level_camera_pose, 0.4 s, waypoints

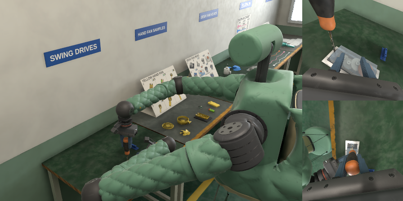R -131 837 1162, 0 100 0, -93 0 36, 29. L -81 957 1216, -78 57 25, 31 0 95, 48. Base. Camera 1022, 0 45 90, 100 0 0
R467709541500600500407500536029 L480739554422557525531500595048 B500500500

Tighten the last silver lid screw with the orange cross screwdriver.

R468709540501600500413501451000 L480740554422557526531499595048
